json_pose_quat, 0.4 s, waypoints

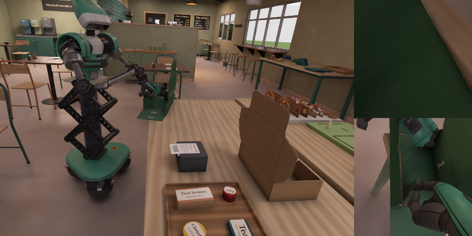R 489 -155 876, -12 -20 -97, 50 84 -23, 0, tips 33 78 94, 29 113 120, 5 40 64, -10 38 58, -22 37 55. L 578 102 841, 76 49 -43, -54 84 3, 0, tips 13 -35 124, 17 -47 124, 4 -48 124, -10 -43 56, -22 -42 51. Base. Camera 933 -1396 1315, -16 91 -39, 98 20 5
{"right": {"position": [0.489, -0.155, 0.876], "rotation": [0.033, -0.262, -0.958, 0.114], "gripper": 0.000, "thumb": [0.033, 0.078, 0.094], "index": [0.029, 0.113, 0.120], "middle": [0.005, 0.040, 0.064], "ring": [-0.010, 0.038, 0.058], "little": [-0.022, 0.037, 0.055]}, "left": {"position": [0.578, 0.102, 0.841], "rotation": [0.510, -0.230, 0.813, 0.160], "gripper": 0.000, "thumb": [0.013, -0.035, 0.124], "index": [0.017, -0.047, 0.124], "middle": [0.004, -0.048, 0.124], "ring": [-0.010, -0.043, 0.056], "little": [-0.022, -0.042, 0.051]}, "base": [0.000, 0.000, 0.000]}

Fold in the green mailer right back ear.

{"right": {"position": [0.510, -0.213, 0.876], "rotation": [0.032, -0.268, -0.957, 0.108], "index": [0.029, 0.110, 0.121], "middle": [0.005, 0.040, 0.063], "little": [-0.021, 0.037, 0.055]}, "left": {"position": [0.578, 0.103, 0.833], "rotation": [0.534, -0.234, 0.796, 0.162], "thumb": [0.018, -0.062, 0.113], "index": [0.020, -0.035, 0.119], "middle": [0.005, -0.041, 0.119], "ring": [-0.010, -0.043, 0.055], "little": [-0.021, -0.042, 0.051]}}
